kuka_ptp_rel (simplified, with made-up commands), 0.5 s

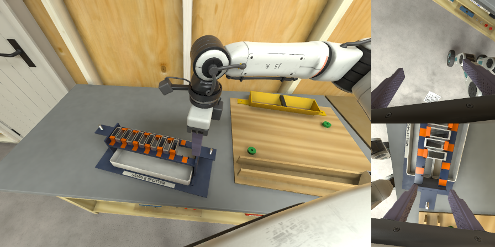R joints 90 41 -86 118 -88 93 19, 385 -139 161, 1 0 -100, 86 -52 0, 68. L joints 61 133 -53 136 114 -86 26, 180 449 235, 0 0 -100, 29 -96 0, 128. Torso joints 394. Base. Head -17 48. Camera 145 -24 541, 63 -20 -75, -30 -96 0

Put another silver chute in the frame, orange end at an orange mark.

R: PTP_REL {A1 -2.29, A2 25.37, A3 1.21, A4 14.54, A5 -0.77, A6 -0.31, A7 -11.67}
L: PTP_REL {A1 0.02, A2 0.02, A3 -0.21, A4 0.13, A5 -0.16, A6 0.17, A7 0.05}
SET_torso({t1 1.2})
